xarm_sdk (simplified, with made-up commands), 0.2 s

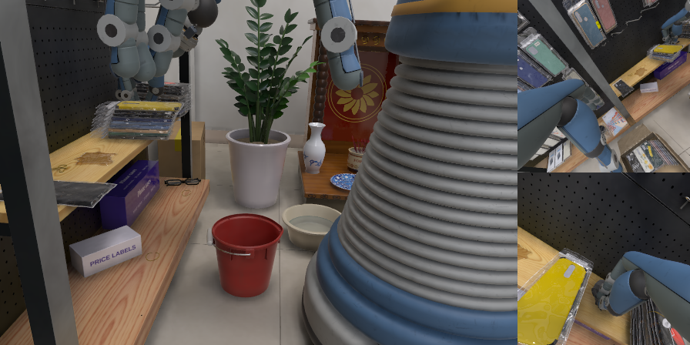R 781 -102 490, 8 1 -100, 99 12 8, 0, tips 25 64 198, 37 85 201, 7 82 197, -22 80 194. L 383 486 687, 0 0 -100, -100 0 0, 154, tips 26 17 196, 37 -167 198, 7 -168 200, -22 -169 194. Camera 314 841 712, 13 -93 -35, -99 -16 4
right.set_servo_cartesian([781.0, -101.8, 490.3, 175.4, 0.0, 96.6])
right.set_gripper_position(0)
right.move_thumb(24.9, 64.4, 197.8)
right.move_index(37.0, 84.6, 201.2)
right.move_middle(6.7, 81.7, 197.4)
right.move_ring(-21.7, 80.5, 194.0)
left.set_servo_cartesian([383.0, 485.6, 686.9, 179.9, 0.0, -90.0])
left.set_gripper_position(850)
left.move_thumb(26.5, 17.3, 196.4)
left.move_index(37.1, -167.1, 198.5)
left.move_middle(7.1, -167.7, 199.5)
left.move_ring(-22.0, -168.6, 193.7)

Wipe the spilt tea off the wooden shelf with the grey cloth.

right.set_servo_cartesian([783.2, -101.4, 490.7, 174.6, 0.1, 96.7])
right.move_thumb(30.1, 97.2, 183.9)
right.move_index(36.0, 61.3, 191.7)
right.move_middle(7.4, 75.9, 194.5)
right.move_ring(-21.7, 80.4, 194.0)
left.set_servo_cartesian([383.1, 485.6, 686.8, 179.9, 0.0, -90.0])
